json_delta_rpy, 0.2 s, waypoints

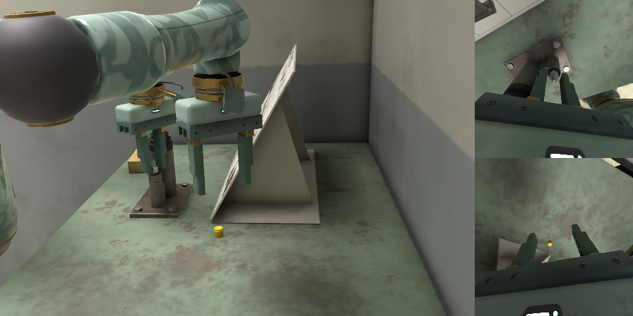R 362 -425 146, -1 0 -100, -99 13 1, 62. L 383 -156 98, 0 0 -100, -98 -18 0, 24. Base. Camera -6 -985 400, 55 78 -31, 81 -59 -5

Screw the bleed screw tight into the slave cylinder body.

{"right": {"position": {"x": 0.1, "y": 0.1, "z": 0.0}}, "left": {"position": {"x": -0.1, "y": -0.2, "z": 0.0}, "rotation": {"roll": 0.0, "pitch": 0.0, "yaw": -6.4}}, "base": {"forward": 0.0, "left": 0.1, "turn_left": 0.0}}
